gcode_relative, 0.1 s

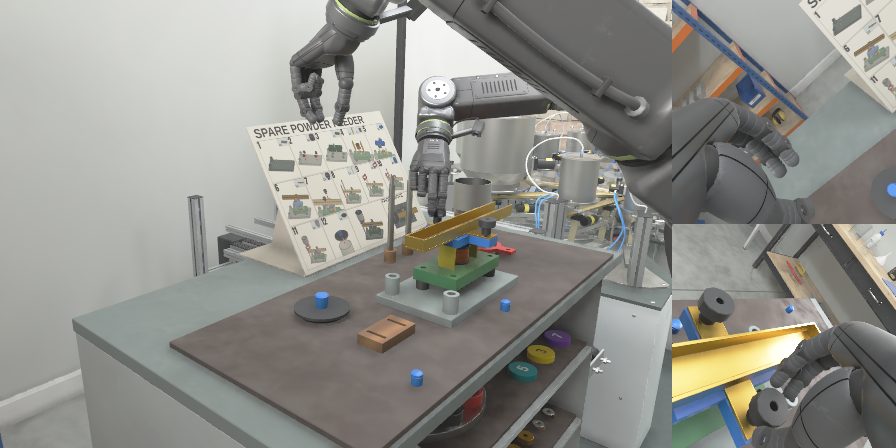R 520 -121 146, -3 6 -100, -50 86 6, 30, tips 13 18 104, 20 61 105, 5 61 105, -8 34 56, -18 33 50. L 534 139 320, 0 0 -100, -100 0 0, 25, tips 13 -21 105, 20 -58 105, 5 -58 105, -8 -34 56, -18 -33 50. Base. Camera 28 688 397, 64 -71 -29, -75 -67 0

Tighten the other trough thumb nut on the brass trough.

T2 G91 G1 X-0.1 Y-0.3 Z0.1 A0.0 B0.0 C0.0 S25.1
